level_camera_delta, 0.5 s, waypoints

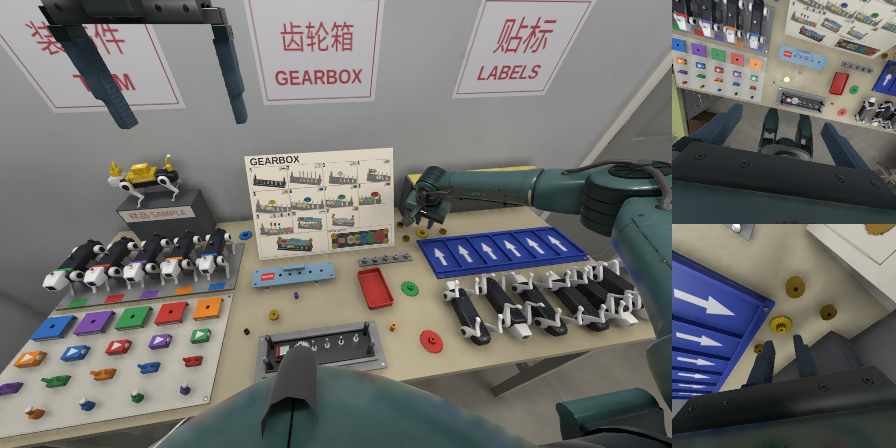R 283 477 537, 24 91 33, -80 0 60, 27. L -169 74 266, 0 100 0, 99 0 14, 110. Base. Head -8 42. Camera 536, 0 67 74, 100 0 0

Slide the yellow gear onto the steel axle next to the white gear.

R507538506500500500499 L500500500 B500500500 E500499
